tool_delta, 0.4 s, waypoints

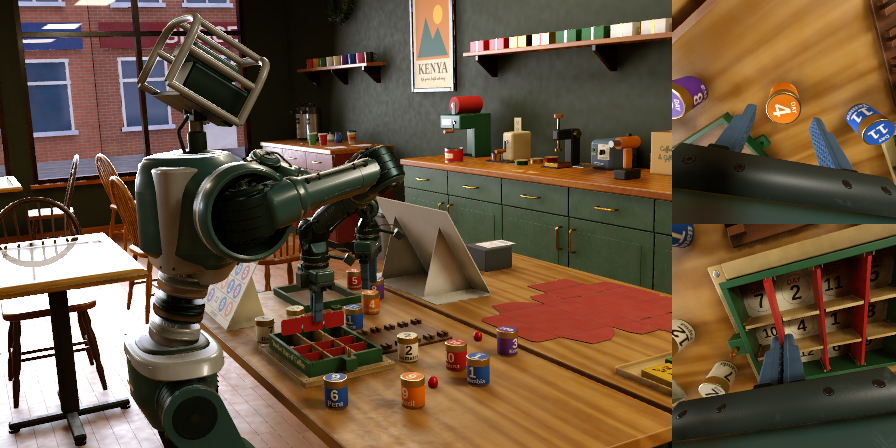R -69 533 1738, -2 100 0, 45 1 -89, 3. L 69 531 2034, -1 100 0, -31 0 -95, 66. Base. Camera 621, -1 18 98, 100 4 0

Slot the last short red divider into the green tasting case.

R497500510500500500497 L501499527500500501500 B500500500
